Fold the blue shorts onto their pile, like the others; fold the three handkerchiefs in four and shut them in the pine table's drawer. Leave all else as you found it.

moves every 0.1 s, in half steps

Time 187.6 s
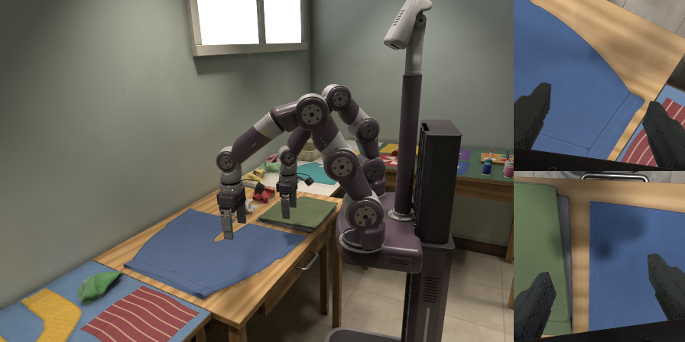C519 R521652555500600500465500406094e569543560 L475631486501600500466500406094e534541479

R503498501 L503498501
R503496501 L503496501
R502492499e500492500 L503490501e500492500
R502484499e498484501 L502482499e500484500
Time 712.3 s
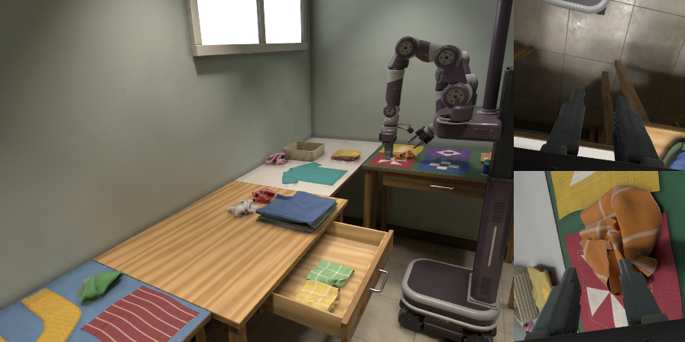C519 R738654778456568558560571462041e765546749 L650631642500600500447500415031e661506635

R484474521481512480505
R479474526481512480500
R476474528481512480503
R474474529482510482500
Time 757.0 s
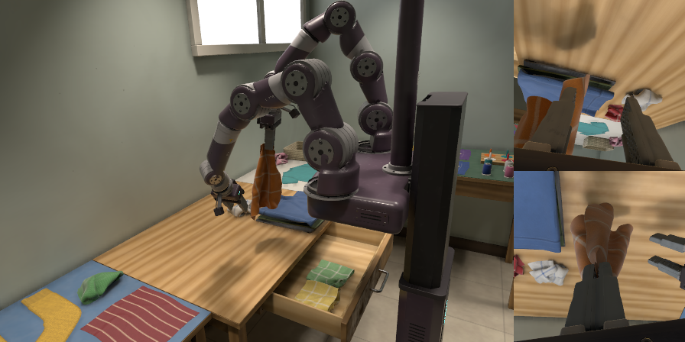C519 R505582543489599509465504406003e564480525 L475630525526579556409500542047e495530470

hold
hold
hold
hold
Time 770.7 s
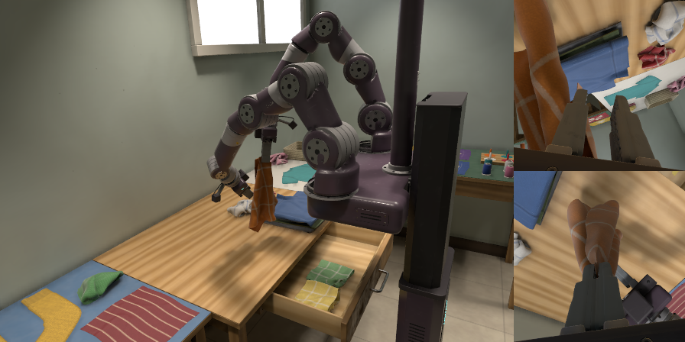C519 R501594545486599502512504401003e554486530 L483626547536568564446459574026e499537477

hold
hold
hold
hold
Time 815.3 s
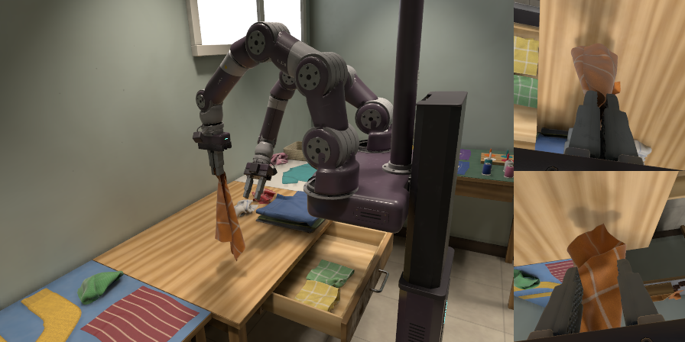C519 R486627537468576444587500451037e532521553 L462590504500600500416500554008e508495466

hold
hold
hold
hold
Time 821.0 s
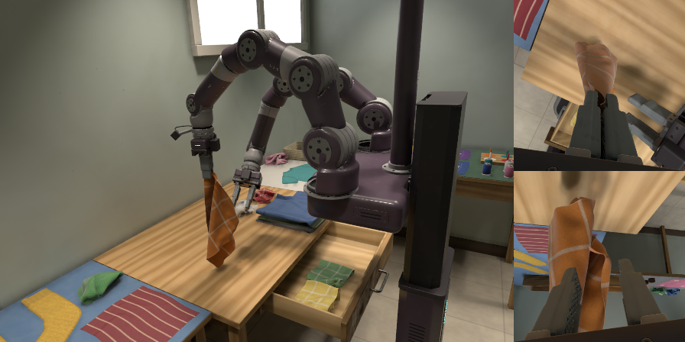C519 R476626519471569434595514473040e525526544 L454592504500600500525500597007e502499469

R500498496 L500498500500508500500
R501498497500498500500
hold
hold
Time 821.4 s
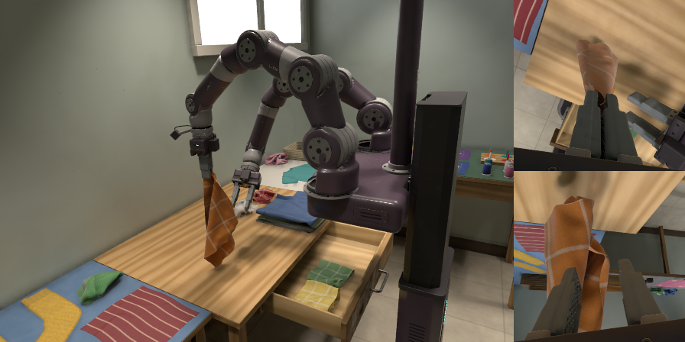C519 R476626519472569434596515474040e525526544 L454592504500600500530500595007e502499469

hold
hold
hold
hold
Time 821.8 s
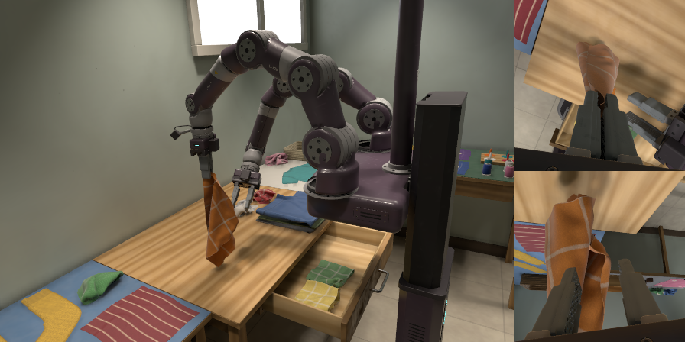C519 R476626519472569434596515474040e525526544 L454592504500600500530500596007e502499469

hold
hold
hold
hold
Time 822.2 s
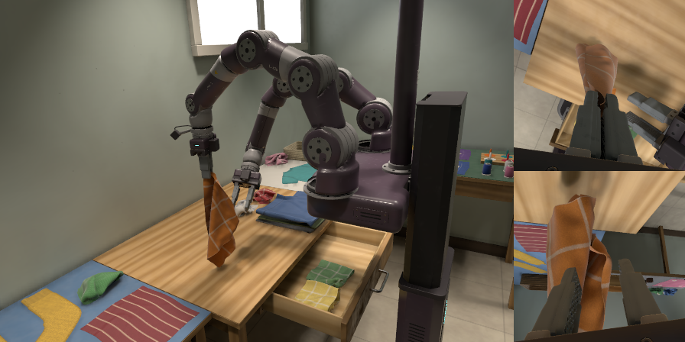C519 R476626519472569434596515474040e525526544 L454592504500600500530500596007e502499469

hold
hold
hold
hold
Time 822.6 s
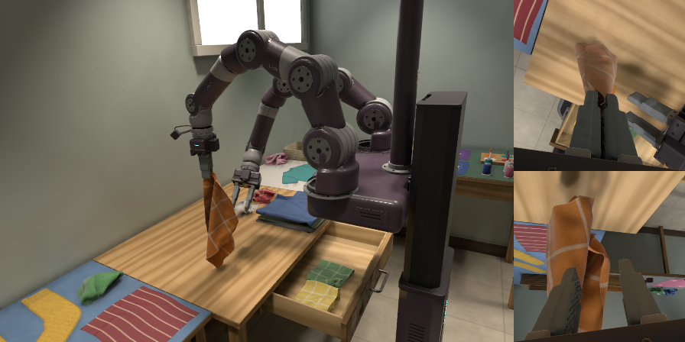C519 R476626519472569434596515474040e525526544 L454592504500600500530500596007e502499469

hold
hold
hold
hold
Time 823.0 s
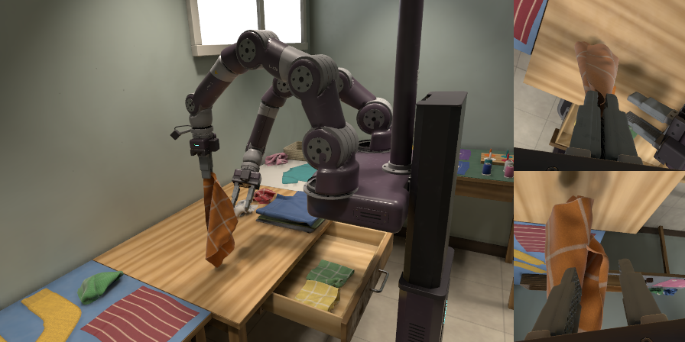C519 R476626519472569434596515474040e525526544 L454592504500600500530500596007e502499469

hold
hold
hold
hold
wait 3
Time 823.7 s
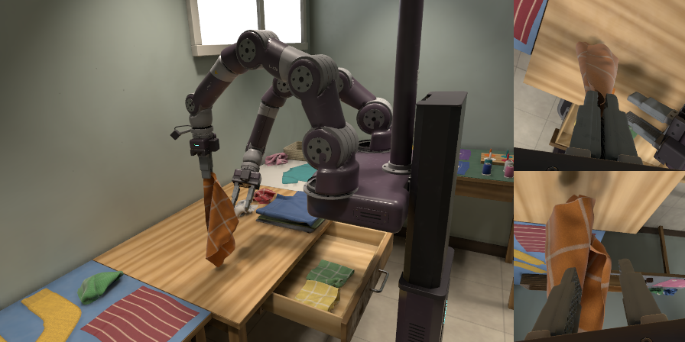C519 R476626519472569434596515474040e525526544 L454592504500600500530500596007e502499469

hold
hold
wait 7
R500500496
R499506489
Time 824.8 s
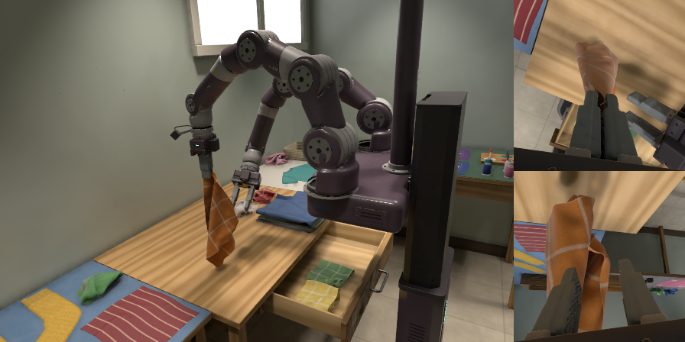C519 R475627518472569434596515474040e525526544 L454592504500600500530500596007e502499469

R497510486
R496514482500500500497
R496516482500502500497
R496516482
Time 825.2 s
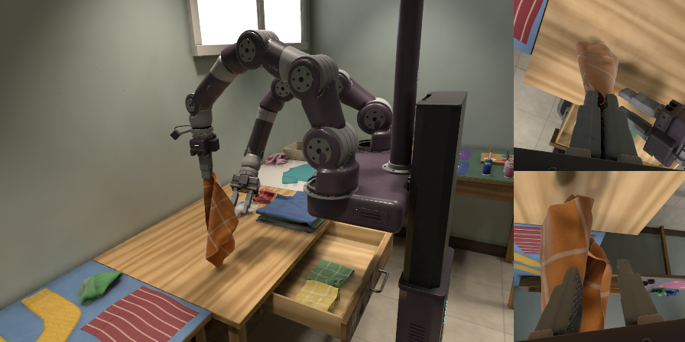C519 R474630514471569434595514474037e523529542 L454592504500600500530500596007e502499469

R496514479501500502500
R496514479
R496514482
R496514482
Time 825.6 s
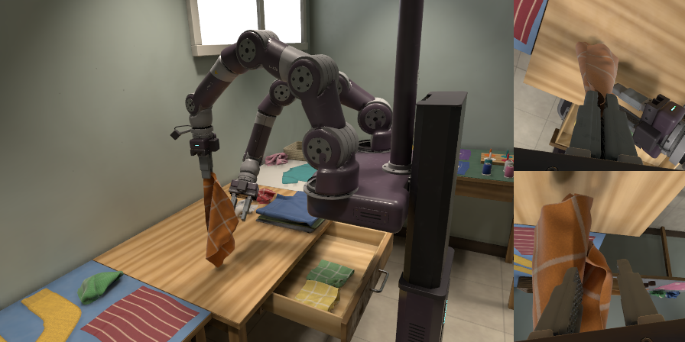C519 R473633511471569434595515474037e522532539 L454592504500600500530500596007e502499469

R496514484
R497512486
R499508489
R501504493
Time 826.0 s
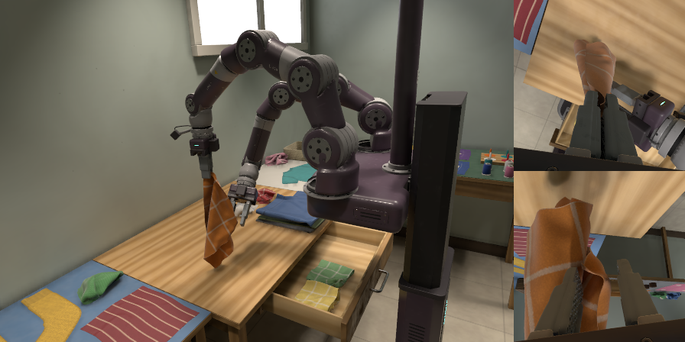C519 R472636507471569434595515474037e520535537 L454592504500600500530500596007e502499469

hold
R502500499
hold
R502498499
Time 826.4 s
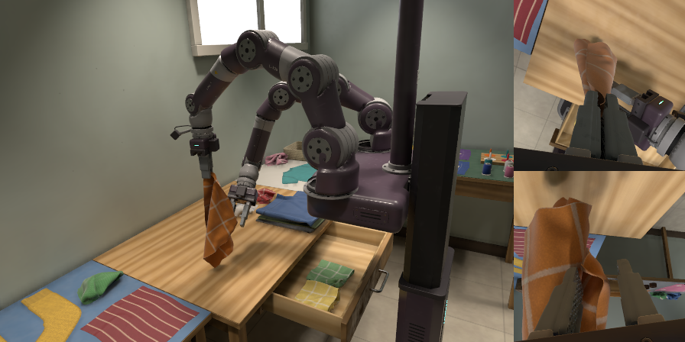C519 R471637507471569434595515474037e520535537 L454592504500600500530500596007e502499469

hold
hold
hold
hold
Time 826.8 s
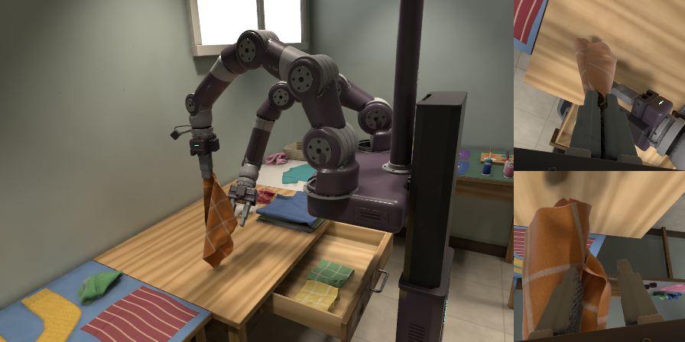C519 R471637507471569434595515474037e520535537 L454592504500600500530500596007e502499469

hold
R502500499500500500492
R501500497500500500485
R500502496
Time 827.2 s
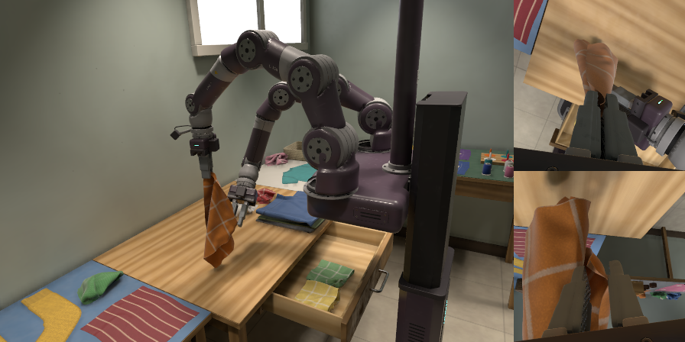C519 R471637507471569434595515474022e520535537 L454592504500600500530500596007e502499469

R500502496
hold
hold
R502498499500500500490
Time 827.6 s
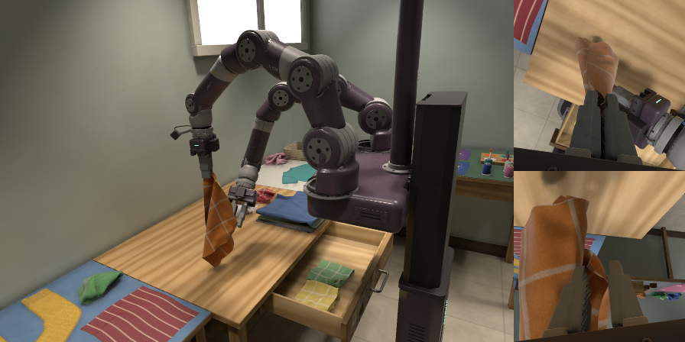C519 R471637506471569434595515474022e520536536 L454592504500600500530500596007e502499469

R502498499500500500490
hold
hold
R502498499500500500494
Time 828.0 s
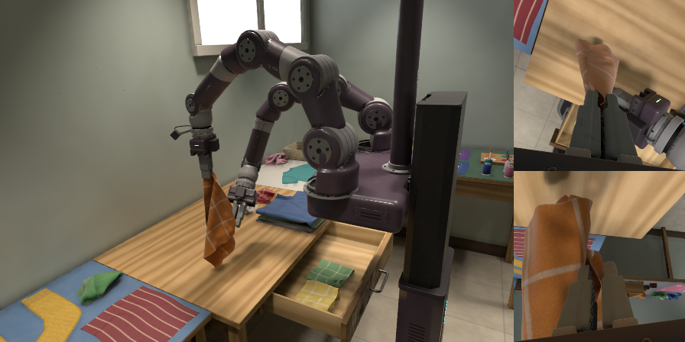C519 R471637506471569434595515474007e520536536 L454592504500600500530500596007e502499469

R502498499500500500494
R503498501500500500495
hold
hold
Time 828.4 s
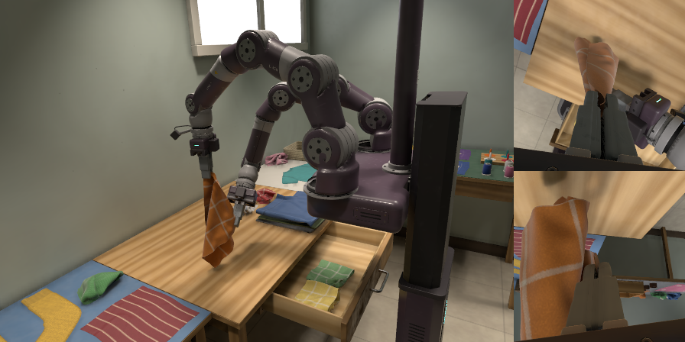C519 R471637506471569434595515474002e520536536 L454592504500600500530500596007e502499469

hold
hold
hold
hold
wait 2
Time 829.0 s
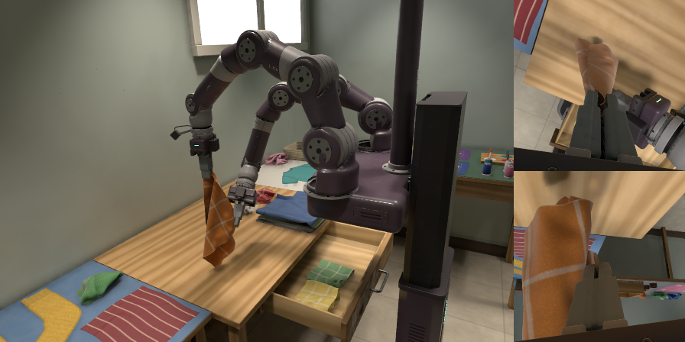C519 R471637506471569434595515474002e520536536 L454592504500600500530500596007e502499469

R504498504504502498500 L503500496500494500500
R508496512506506495500 L503502492498488501500
R512494519509508491500 L502504490499480503500
R513492522512510487500 L501506488499474503500
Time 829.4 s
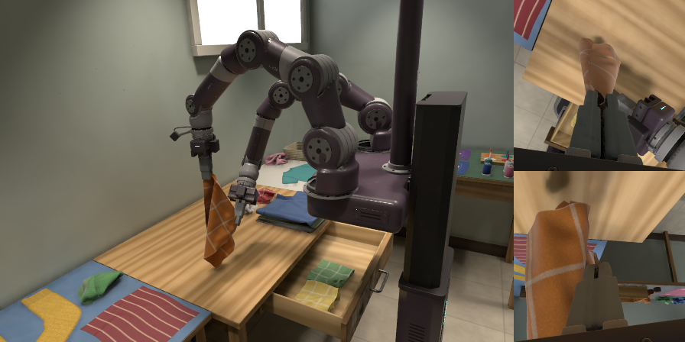C519 R472637508471572437595513472002e521533537 L454593503500600499523501597007e502499468

R513488527513512487500 L501506488499472503500
R513488527513512487500 L501506488496472502500
R513488527513512487500 L502508490496472502500
R511486526513512487500 L501508493499472503500
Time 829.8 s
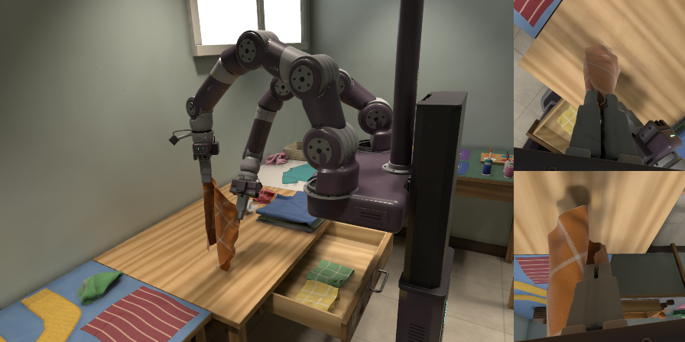C519 R475635515474581448593506463002e522527536 L453595501498600497500503600007e501499468

R511484526513512485500 L501508493499472503500
R511484526513512485500 L501508493497472504500
R512484528516510487500 L501510493497472504500
R512482528519506488500 L500510496498472505500
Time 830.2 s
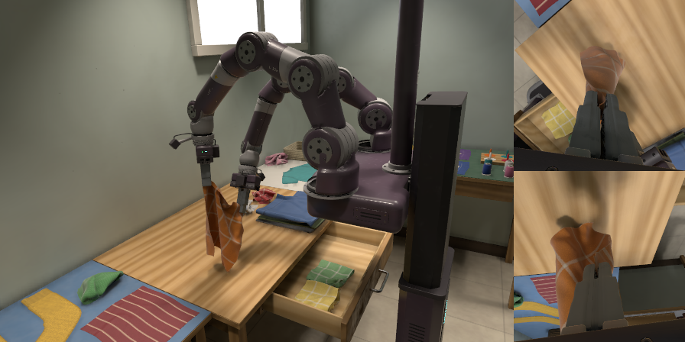C519 R476632520478587457590501456002e524521536 L453597500497600496481504598007e501500468

R512480528519504488500 L500510496497472508500
R512478528519504488500 L500510496496472509500
R510476529521504487500 L500510496496474509500
R508474530521504487500 L501510497497474508500
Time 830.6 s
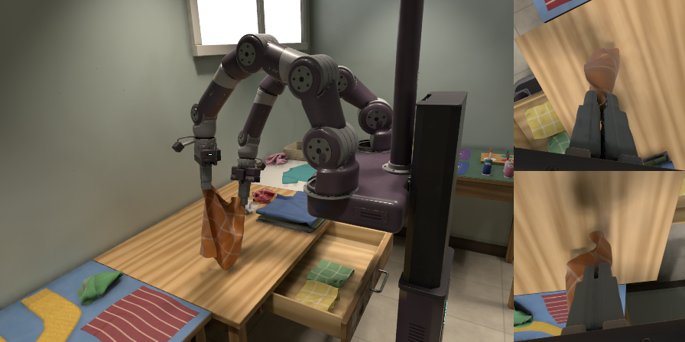C519 R478627526484594470588500453002e525514534 L452600499493599492460504592007e501501470

R508474530521504489500 L501510497497474508500
R507472528521504489500 L500510496497474508500
R506472526521504489500 L500512496498472510500
R505472524521504489500 L501512497496472511500
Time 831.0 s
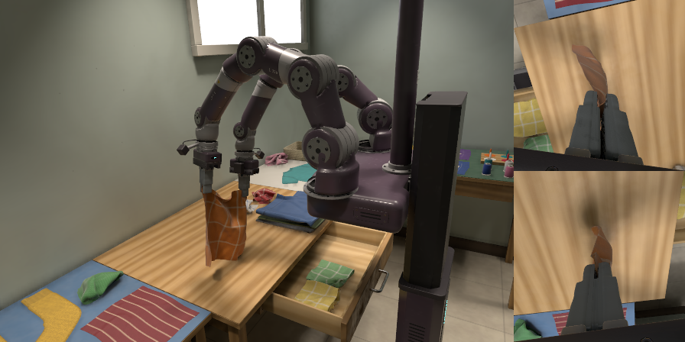C519 R480621534492599487587500450002e527510532 L452603498488598487440503580008e501503471

R503470523524504490500 L502510499497474513500
R501470524525504492500 L500510500500476513500
R501470524526504494500 L497512499500476513500
R500468522527504496500 L496512500500476513500
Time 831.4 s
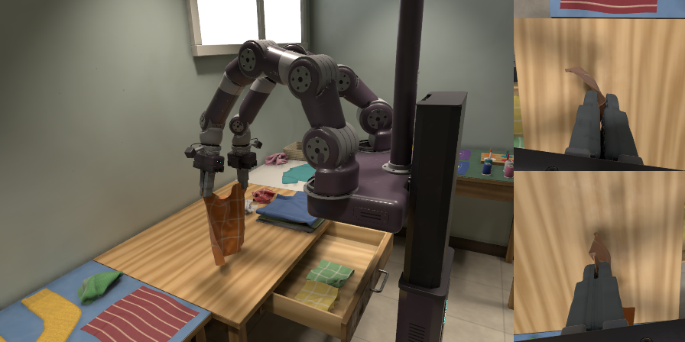C519 R480615539498600505585504448002e528506528 L451606498481597483426497567008e502505473

R497470521524504495500 L496510500500478513500
R497472517522504496500 L496508502499482512500
R497480513518502496500 L498506501500486509500
R499486507512502496500 L500504500501490506500
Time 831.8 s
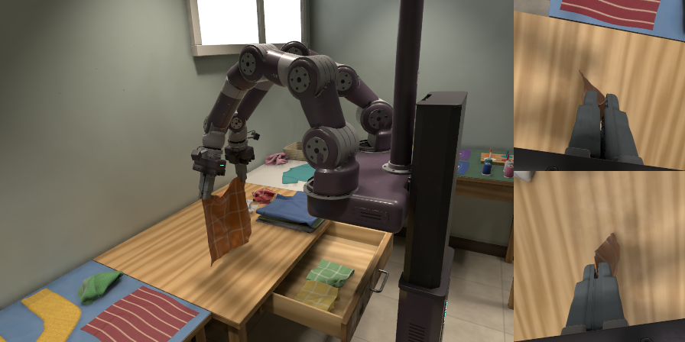C519 R479610543501598519584510447002e529505525 L450608498476595480418491556008e502507475

R502492504
R503494501503500501500
hold
hold
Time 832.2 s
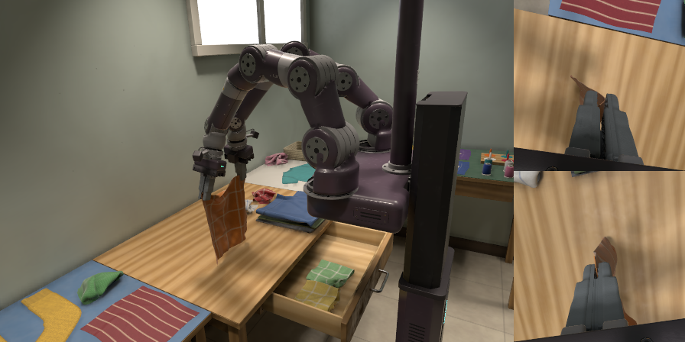C519 R479608543502597523584511447002e529505524 L450608498475595480416489554008e502507475

hold
hold
hold
hold
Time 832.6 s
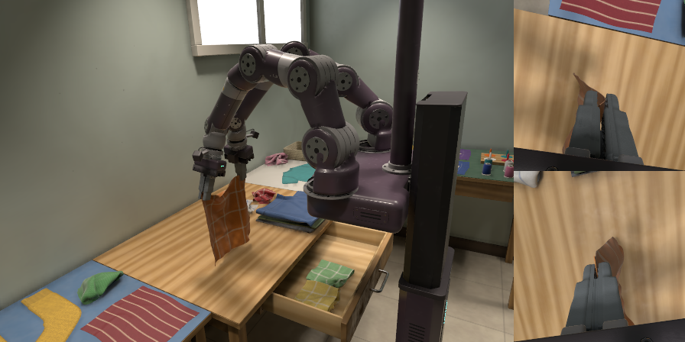C519 R479608543502597523584511447002e529505524 L450608498475595480416490554008e502507475

hold
hold
hold
hold
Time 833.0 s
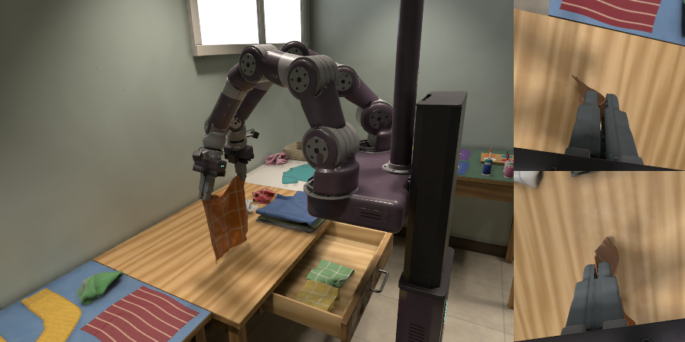C519 R479608543502597523584511447002e529505524 L450608498475595480416490554008e502507475

hold
hold
hold
hold
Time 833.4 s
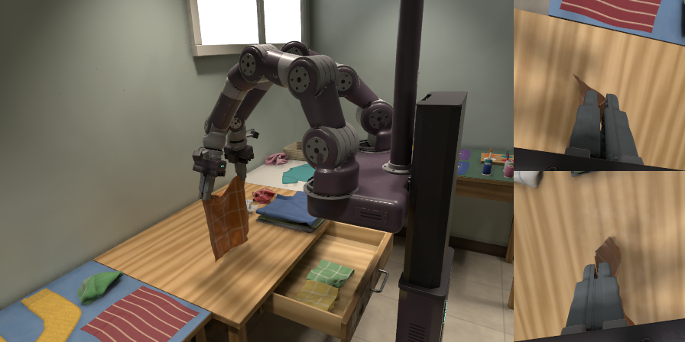C519 R479608543502597523584511447002e529505524 L450608498475595480416490554008e502507475

hold
hold
hold
hold
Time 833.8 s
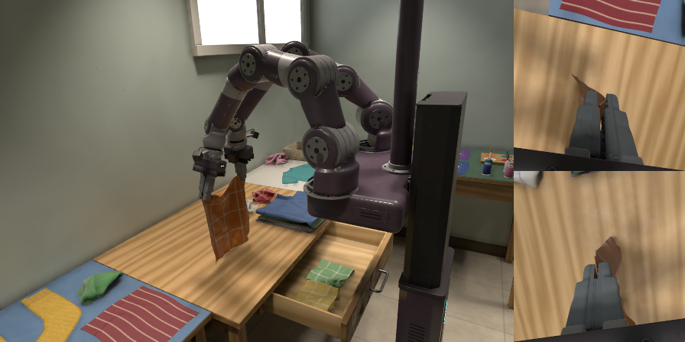C519 R479608543502597523584511447002e529505524 L450608498475595480416490554008e502507475

hold
hold
hold
hold
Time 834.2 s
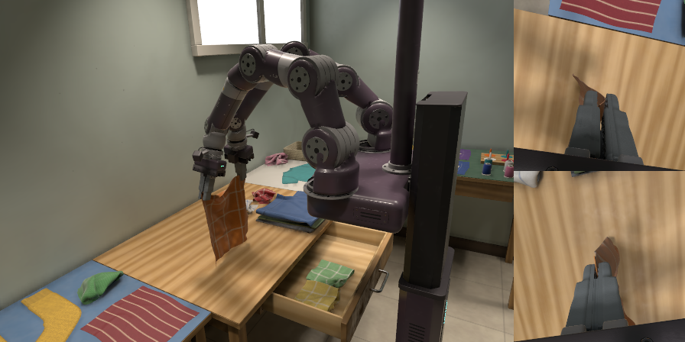C519 R479608543502597523584511447002e529505524 L450608498475595480416490554008e502507475

hold
hold
hold
hold
